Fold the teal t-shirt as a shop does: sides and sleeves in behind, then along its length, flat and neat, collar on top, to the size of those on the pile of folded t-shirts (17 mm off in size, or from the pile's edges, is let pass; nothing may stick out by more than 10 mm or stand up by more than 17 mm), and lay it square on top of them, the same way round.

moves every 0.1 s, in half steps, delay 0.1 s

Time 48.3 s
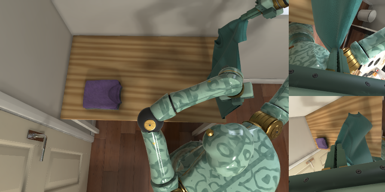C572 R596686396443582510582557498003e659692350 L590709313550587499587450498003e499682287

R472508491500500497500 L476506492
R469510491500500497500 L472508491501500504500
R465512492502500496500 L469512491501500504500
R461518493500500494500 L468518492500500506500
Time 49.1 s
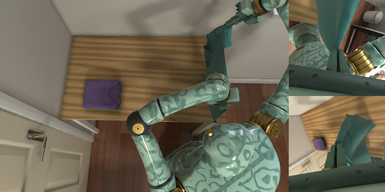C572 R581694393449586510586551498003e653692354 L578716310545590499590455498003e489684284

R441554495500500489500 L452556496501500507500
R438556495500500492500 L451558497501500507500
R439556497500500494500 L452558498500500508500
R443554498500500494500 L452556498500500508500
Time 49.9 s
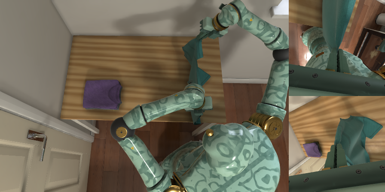C572 R555718393461591509592540498003e638696361 L557740310535594499594465498003e472697281

R490510498 L492510497
L501500499
hold
hold
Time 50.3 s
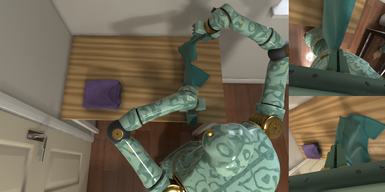C572 R551722393462592510592539498003e634697362 L553744310534594499594466498003e470700280

hold
hold
hold
hold
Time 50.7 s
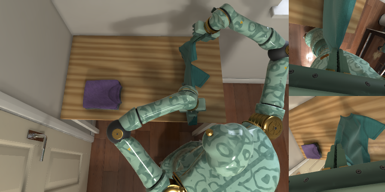C572 R550722393462592510592539498003e634697362 L553744310534594499594466498003e470700280

hold
hold
hold
hold
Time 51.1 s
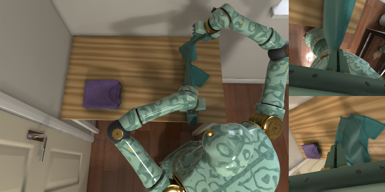C572 R550722393462592510592539498003e634697362 L553744310534594499594466498003e470700280

hold
hold
hold
hold
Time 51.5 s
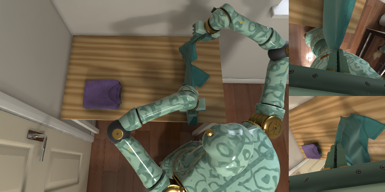C572 R550722393462592510592539498003e634697362 L553744310534594499594466498003e470700280

hold
hold
hold
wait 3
R496502498 L496504498501500501500
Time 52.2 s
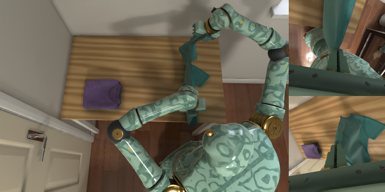C572 R550722393462592510592539498003e634697362 L553744310534594499594466498003e470700280

R475524499500500497500 L476524498501500504500
R450548500 L453546500500500506500
R438560501502500496500 L441558501500500506500
R438558501502500496500 L441560501500500506500
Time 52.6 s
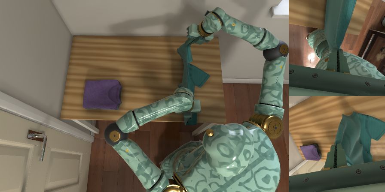C572 R543729393463593509593537498003e630698364 L546751310531595499595469498003e466703278

R441556498500500497500 L445556500500500506500
R443554498 L446554498500500506500
R443552498501500499500 L448552500501500507500
R445550500 L449550501
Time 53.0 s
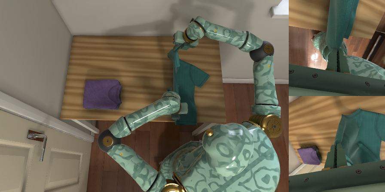C572 R530742393466593509594535498003e618703366 L534764310528596499596472497003e459711272

R445548500 L449548501500500506500
R445548500 L449546501e477540472
R445548500501500504500 L449546501500498503500
R445550500 L448548500501498504500
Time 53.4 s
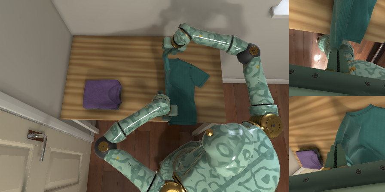C572 R518752393466594509594534498003e607708366 L523774310525597499597475497003e454719267

R445550500503502503500 L449548501501500504500
R445548500504502504500 L449546501
R445546500 L450544500500500503500
R446544501503500506500 L453542500
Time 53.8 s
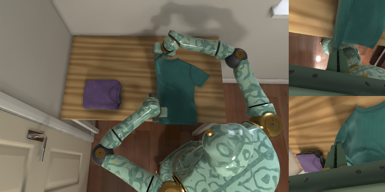C572 R506763393464593511593537498003e596714365 L512784310524597499597476497003e450727260

R450542500504502507500 L456540500501500504500
R455538501 L459536500
R460532502504502504500 L463532499500500503500
R465528500504500504500 L466528499
